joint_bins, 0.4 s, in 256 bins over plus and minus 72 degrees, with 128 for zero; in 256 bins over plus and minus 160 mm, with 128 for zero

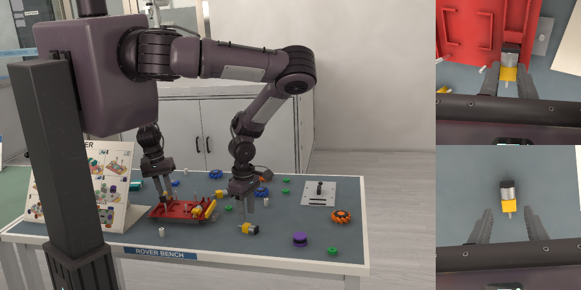R joints 77 40 -124 105 -50 -20 50, 352 -180 864, 0 0 -100, -98 -20 0, 44. L joints 70 51 -122 115 -37 -26 -10, 297 149 865, 4 -20 -98, -48 86 -19, 23. Torso joints 885. Base. Camera -490 -967 1482, 65 69 -32, 70 -71 -9

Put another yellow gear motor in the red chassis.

128 128 128 128 128 128 128 102 127 122 128 127 122 120 135 0 128 128 128 128
